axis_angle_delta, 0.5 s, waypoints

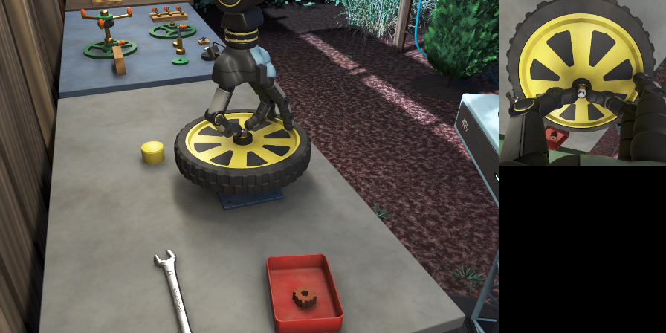R 608 -26 133, -1 0 -100, -72 -69 1, 11, tips 0 -20 158, 30 97 176, 0 15 160, -30 95 176. Camera 497 767 563, 10 -83 -54, -99 -12 0

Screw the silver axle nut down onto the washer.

position: 0.0 0.0 0.2; rotation: -0.15 0.42 0.90 0.4; gripper: 1.3; thumb: 0.0 -0.1 0.0; index: 0.0 0.0 0.0; middle: 0.0 0.1 0.0; ring: 0.0 0.0 0.0
